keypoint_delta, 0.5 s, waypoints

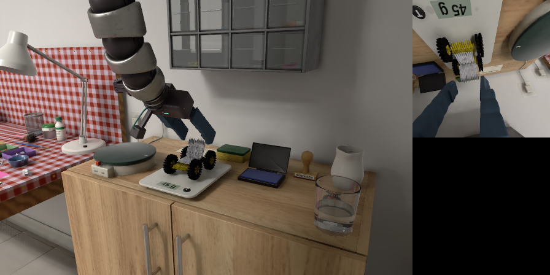R -61 226 797, 28 67 69, -91 -5 42, 66. Camera 343, 0 29 96, 100 2 0

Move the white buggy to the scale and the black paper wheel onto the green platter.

R587459439487522485485522479
